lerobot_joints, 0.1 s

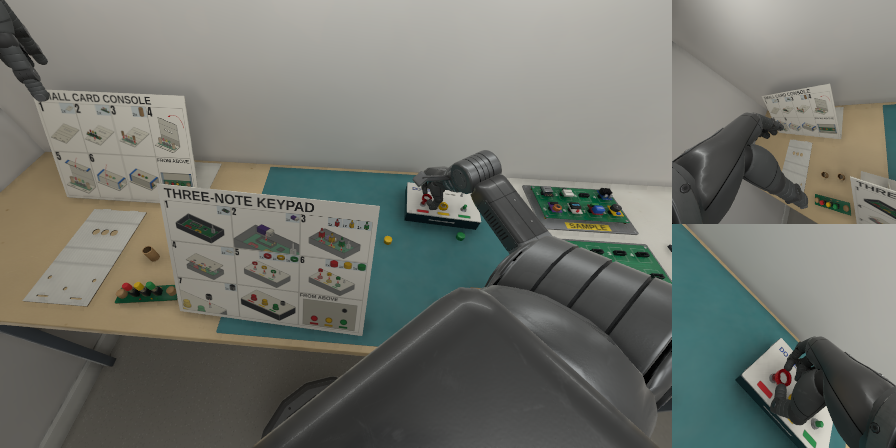R joints -19 41 30 106 34 -68 19, 339 -554 66, 0 -1 -100, 88 -48 0, 12, tips 18 28 107, 18 65 107, 7 45 64, -10 42 57, -22 41 52. L joints 88 1 -33 65 27 -108 31, 602 59 466, 0 0 -100, -100 0 0, 96, tips 15 12 123, 21 -106 124, 4 -106 125, -13 -107 122, -28 -104 102. Torso joints 361. Base. Head -35 52. Camera 56 -46 643, 50 -35 -80, -57 -82 0
{"right_j1.pos": -18.6, "right_j2.pos": 41.0, "right_j3.pos": 29.9, "right_j4.pos": 106.4, "right_j5.pos": 33.6, "right_j6.pos": -68.0, "right_j7.pos": 19.3, "right_grip.pos": 12, "right_thumb_x.pos": 17.9, "right_thumb_y.pos": 27.9, "right_thumb_z.pos": 106.8, "right_index_x.pos": 18.0, "right_index_y.pos": 64.6, "right_index_z.pos": 107.4, "right_middle_x.pos": 6.7, "right_middle_y.pos": 45.0, "right_middle_z.pos": 64.0, "right_ring_x.pos": -10.4, "right_ring_y.pos": 42.2, "right_ring_z.pos": 57.3, "right_little_x.pos": -21.6, "right_little_y.pos": 40.8, "right_little_z.pos": 52.2, "left_j1.pos": 88.2, "left_j2.pos": 1.0, "left_j3.pos": -32.9, "left_j4.pos": 65.2, "left_j5.pos": 26.8, "left_j6.pos": -108.5, "left_j7.pos": 30.7, "left_grip.pos": 100, "left_thumb_x.pos": 15.1, "left_thumb_y.pos": 12.0, "left_thumb_z.pos": 123.1, "left_index_x.pos": 21.1, "left_index_y.pos": -105.7, "left_index_z.pos": 124.2, "left_middle_x.pos": 4.0, "left_middle_y.pos": -106.2, "left_middle_z.pos": 125.3, "left_ring_x.pos": -12.5, "left_ring_y.pos": -106.9, "left_ring_z.pos": 121.5, "left_little_x.pos": -28.1, "left_little_y.pos": -104.4, "left_little_z.pos": 102.2, "t1.pos": 360.5, "forward.pos": 0.0, "left.pos": 0.0, "turn_left.pos": 0.0, "pan.pos": -35.1, "tilt.pos": 52.3}

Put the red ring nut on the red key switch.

{"right_j1.pos": -16.9, "right_j2.pos": 40.4, "right_j3.pos": 28.1, "right_j4.pos": 104.9, "right_j5.pos": 31.4, "right_j6.pos": -67.6, "right_j7.pos": 20.8, "right_grip.pos": 0, "right_thumb_x.pos": 18.0, "right_thumb_y.pos": 30.2, "right_thumb_z.pos": 105.8, "right_index_x.pos": 18.0, "right_index_y.pos": 61.3, "right_index_z.pos": 105.9, "right_middle_x.pos": 6.7, "right_middle_y.pos": 44.6, "right_middle_z.pos": 64.8, "right_ring_x.pos": -10.1, "right_ring_y.pos": 41.6, "right_ring_z.pos": 57.5, "right_little_x.pos": -21.1, "right_little_y.pos": 40.4, "right_little_z.pos": 52.7, "left_j1.pos": 88.2, "left_j2.pos": 1.0, "left_j3.pos": -32.9, "left_j4.pos": 65.2, "left_j5.pos": 26.8, "left_j6.pos": -108.5, "left_j7.pos": 30.7, "left_grip.pos": 100, "left_thumb_x.pos": 15.1, "left_thumb_y.pos": 12.0, "left_thumb_z.pos": 123.1, "left_index_x.pos": 21.1, "left_index_y.pos": -105.7, "left_index_z.pos": 124.2, "left_middle_x.pos": 4.0, "left_middle_y.pos": -106.2, "left_middle_z.pos": 125.3, "left_ring_x.pos": -12.5, "left_ring_y.pos": -106.9, "left_ring_z.pos": 121.5, "left_little_x.pos": -28.1, "left_little_y.pos": -104.4, "left_little_z.pos": 102.2, "t1.pos": 360.5, "forward.pos": 0.0, "left.pos": -0.1, "turn_left.pos": 0.0, "pan.pos": -35.1, "tilt.pos": 52.3}
